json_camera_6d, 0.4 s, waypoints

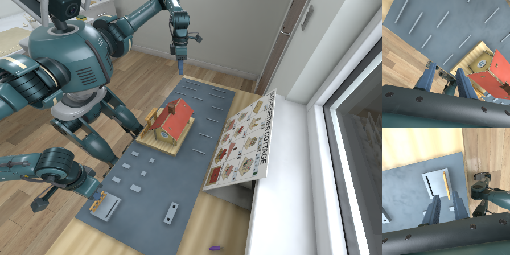R -321 217 554, -4 64 77, -93 -30 20, 25. L -51 -284 826, -4 66 75, 11 75 -65, 42. Base. Camera 679, 5 -65 -76
{"right": {"position": [-0.321, 0.217, 0.554], "rotation": [-0.361, 0.707, -0.608, -0.932, -0.299, 0.205], "gripper": 0.025}, "left": {"position": [-0.051, -0.284, 0.826], "rotation": [0.994, -0.054, 0.099, 0.106, 0.751, -0.652], "gripper": 0.042}, "base": [0.000, 0.000, 0.000]}

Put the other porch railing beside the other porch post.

{"right": {"position": [-0.326, 0.252, 0.591], "rotation": [-0.369, 0.698, -0.614, -0.928, -0.308, 0.208], "gripper": 0.025}, "left": {"position": [-0.051, -0.284, 0.826], "rotation": [0.994, -0.054, 0.099, 0.106, 0.751, -0.652], "gripper": 0.042}, "base": [0.000, 0.000, 0.000]}
